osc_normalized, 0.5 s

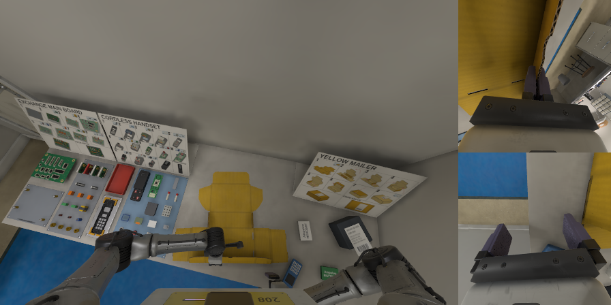R -63 -177 31, 0 16 -99, 100 -2 0, 94. L 55 55 51, -49 1 -87, -87 1 49, 3. Base. Head 0 69. Camera 216 0 921, 36 0 -93, 0 -100 0

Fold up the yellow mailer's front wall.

[0.000, 0.000, 0.000, 0.000, 0.000, 0.000, -1.00, -0.061, 0.000, 0.030, -0.004, -0.299, -0.009, 0.99, 0.000, 0.000, 0.000, 0.000, 0.000]
